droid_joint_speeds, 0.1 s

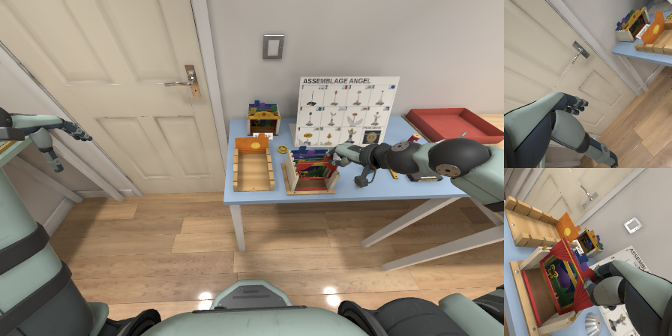R joints 145 77 47 124 49 4 -67, 481 -282 945, 19 5 -98, 90 39 19, 0, tips 18 54 93, 18 64 107, 3 57 107, -8 27 57. L joints 155 -9 -73 106 -70 -23 -7, 421 399 1090, 0 0 -100, -100 0 0, 81, tips 13 10 103, 18 -89 104, 3 -89 105, -11 -90 102. Torso joints 633. Base. Camera 130 -3 1362, 64 -2 -77, -3 -100 0

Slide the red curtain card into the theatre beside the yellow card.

[-0.20, 0.04, -0.15, 0.03, -0.26, 0.20, -0.15, 1.00, 0.000, 0.000, 0.000, 0.000, 0.000, 0.000, 0.000, 0.000, 0.000, 0.000, 0.000, 0.000, 0.00, 0.00, 0.00, 0.00, 0.00, 0.00, 0.00, 0.00, 0.000, 0.000, 0.000, 0.000, 0.000, 0.000, 0.000, 0.000, 0.000, 0.000, 0.000, 0.000, 0.000, 0.000, 0.000, 0.00]
